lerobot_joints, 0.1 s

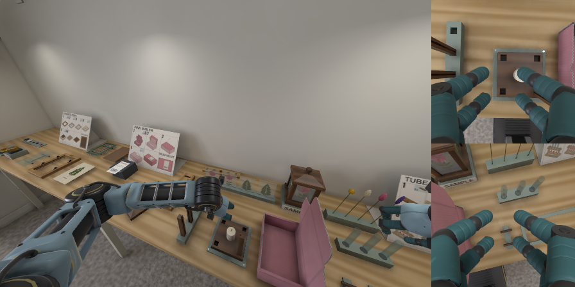R joints 62 73 -50 118 -113 89 -37, 506 -341 1140, 46 -11 -88, -24 -97 0, 23, tips 19 -19 131, 19 20 131, -19 20 131, -19 -20 131. L joints 61 48 -71 125 -133 89 -19, 466 141 1026, 43 0 -90, 1 -100 0, 32, tips 19 24 131, 19 -24 131, -19 -24 131, -19 24 131. Torso joints 797. Base. Head 21 30. Camera 138 32 1522, 81 31 -51, 35 -94 0
{"right_j1.pos": 62.0, "right_j2.pos": 73.3, "right_j3.pos": -49.6, "right_j4.pos": 118.4, "right_j5.pos": -113.5, "right_j6.pos": 88.9, "right_j7.pos": -37.0, "right_grip.pos": 21, "right_thumb_x.pos": 19.0, "right_thumb_y.pos": -19.5, "right_thumb_z.pos": 131.0, "right_index_x.pos": 18.6, "right_index_y.pos": 20.2, "right_index_z.pos": 130.9, "right_middle_x.pos": -18.6, "right_middle_y.pos": 20.0, "right_middle_z.pos": 130.8, "right_ring_x.pos": -18.6, "right_ring_y.pos": -19.7, "right_ring_z.pos": 130.9, "left_j1.pos": 60.6, "left_j2.pos": 48.1, "left_j3.pos": -71.4, "left_j4.pos": 125.1, "left_j5.pos": -132.6, "left_j6.pos": 89.4, "left_j7.pos": -18.5, "left_grip.pos": 28, "left_thumb_x.pos": 18.6, "left_thumb_y.pos": 23.9, "left_thumb_z.pos": 131.3, "left_index_x.pos": 18.6, "left_index_y.pos": -23.9, "left_index_z.pos": 130.8, "left_middle_x.pos": -18.6, "left_middle_y.pos": -23.8, "left_middle_z.pos": 130.8, "left_ring_x.pos": -18.6, "left_ring_y.pos": 23.7, "left_ring_z.pos": 130.6, "t1.pos": 797.5, "forward.pos": 0.0, "left.pos": 0.0, "turn_left.pos": 0.0, "pan.pos": 20.7, "tilt.pos": 30.2}

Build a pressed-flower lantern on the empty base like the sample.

{"right_j1.pos": 62.0, "right_j2.pos": 73.2, "right_j3.pos": -49.6, "right_j4.pos": 118.3, "right_j5.pos": -113.5, "right_j6.pos": 89.0, "right_j7.pos": -37.1, "right_grip.pos": 21, "right_thumb_x.pos": 19.0, "right_thumb_y.pos": -19.7, "right_thumb_z.pos": 131.1, "right_index_x.pos": 18.6, "right_index_y.pos": 19.7, "right_index_z.pos": 131.0, "right_middle_x.pos": -18.6, "right_middle_y.pos": 20.3, "right_middle_z.pos": 130.9, "right_ring_x.pos": -18.6, "right_ring_y.pos": -20.0, "right_ring_z.pos": 131.0, "left_j1.pos": 58.9, "left_j2.pos": 61.0, "left_j3.pos": -68.4, "left_j4.pos": 125.2, "left_j5.pos": -128.0, "left_j6.pos": 81.2, "left_j7.pos": -27.6, "left_grip.pos": 29, "left_thumb_x.pos": 18.6, "left_thumb_y.pos": 24.0, "left_thumb_z.pos": 131.3, "left_index_x.pos": 18.6, "left_index_y.pos": -23.7, "left_index_z.pos": 130.5, "left_middle_x.pos": -18.6, "left_middle_y.pos": -23.6, "left_middle_z.pos": 130.6, "left_ring_x.pos": -18.6, "left_ring_y.pos": 24.1, "left_ring_z.pos": 130.7, "t1.pos": 797.5, "forward.pos": 0.0, "left.pos": 0.0, "turn_left.pos": 0.0, "pan.pos": 20.7, "tilt.pos": 30.2}
